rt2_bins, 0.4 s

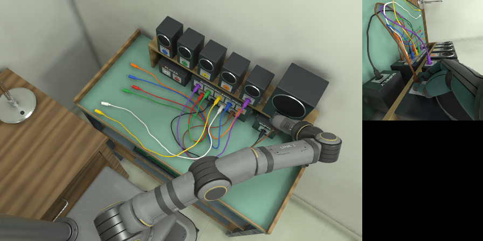R 591 -209 180, 56 9 -83, -8 100 6, 0, tips 17 34 103, 15 52 105, 5 38 52. Base. Camera 111 -148 1062, 32 21 -92, 56 -83 0

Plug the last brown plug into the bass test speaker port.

0 124 128 129 128 128 128 255 128 128 128 128 128 128 128 128 128 128 128 128
